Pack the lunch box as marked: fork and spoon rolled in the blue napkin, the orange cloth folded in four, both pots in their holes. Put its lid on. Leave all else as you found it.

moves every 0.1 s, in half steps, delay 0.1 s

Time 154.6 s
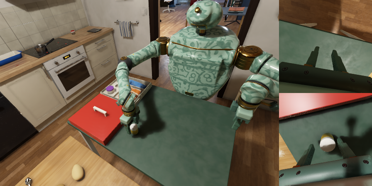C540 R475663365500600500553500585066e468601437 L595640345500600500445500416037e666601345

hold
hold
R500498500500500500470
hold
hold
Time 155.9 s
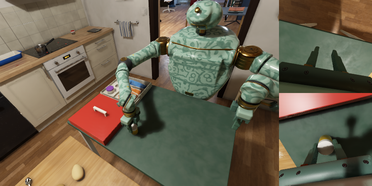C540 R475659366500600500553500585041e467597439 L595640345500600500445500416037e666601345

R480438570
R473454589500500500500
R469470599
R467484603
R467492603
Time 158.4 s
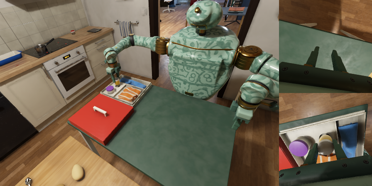C540 R440654475500600500553500585041e477598538 L595640345500600500445500416037e666601345

R500502500
R497512497
R497522494
R499524496
R499522499
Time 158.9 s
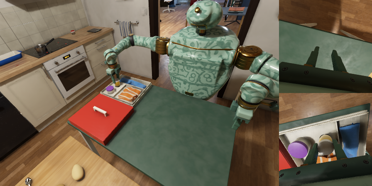C540 R440657474500600500553500585041e476598537 L595640345500600500445500416037e666601345

R500522500
R499520501
R499512501
hold
hold
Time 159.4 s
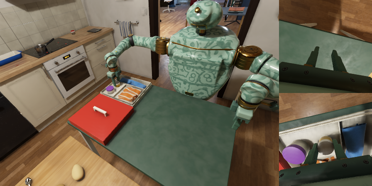C540 R440662474501600500553500585041e476598536 L595640345500600500445500416037e666601345

R499500501501500501515
hold
hold
hold
R503498500
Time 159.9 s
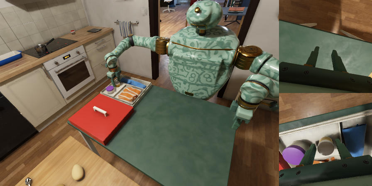C540 R439662474500600500553500585056e475598536 L595640345500600500445500416037e666601345

hold
hold
hold
R500472500
R499448493500500500497
R493444466
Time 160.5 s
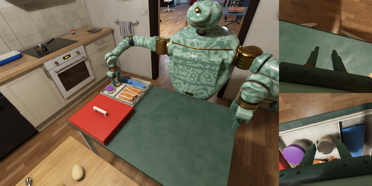C540 R439658474500600500553500585056e475597536 L595640345500600500445500416037e666601345

R486454434
R480472413499502499500
R480486404
R480492404
R479492403500500500496
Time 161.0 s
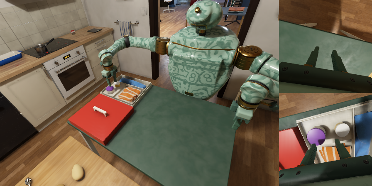C540 R435649453500600500554500584053e462594518 L595640345500600500445500416037e666601345

R479492400e462484410
R480494401499500501497e469482407
R479492403499502501500
R480494404
R479494403
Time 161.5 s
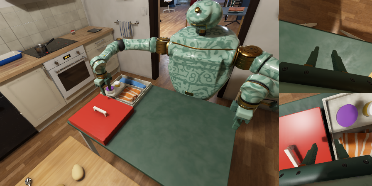C540 R429648427501600500554499584048e454590492 L595640345500600500445500416037e666601345

R479492403499500501497
R479492403
R479494406
R481500420500500500500
R486504440
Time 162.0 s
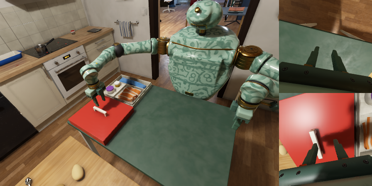C540 R423646401501600500554499584045e456590463 L595640345500600500445500416037e666601345

R492502467
hold
hold
R499500501499502501500
R500500500
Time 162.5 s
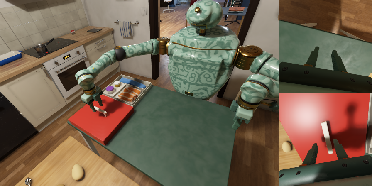C540 R422647394500600500555500584045e458590457 L595640345500600500445500416037e666601345

hold
R500502503
R501518504
R503536506
R503544506
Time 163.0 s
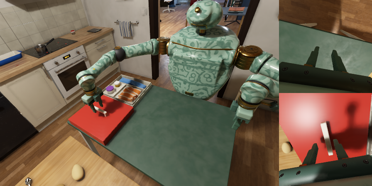C540 R422651395500600500555500583045e458592458 L595640345500600500445500416037e666601345

R503542506500502500500
R503524503
R501506501
hold
R500500503500500500460
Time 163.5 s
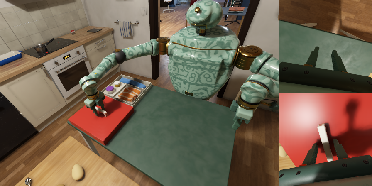C540 R423657395500600500556500583045e457595459 L595640345500600500445500416037e666601345

R500500503500500500460
R501498501500500500469
hold
hold
R500498500
hold
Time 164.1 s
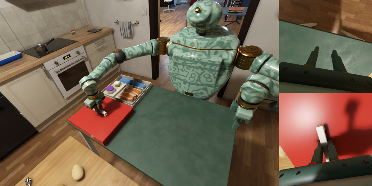C540 R422657396500600500556500583016e457595459 L595640345500600500445500416037e666601345

hold
R500468500
R501434499
R503408500
R508402506
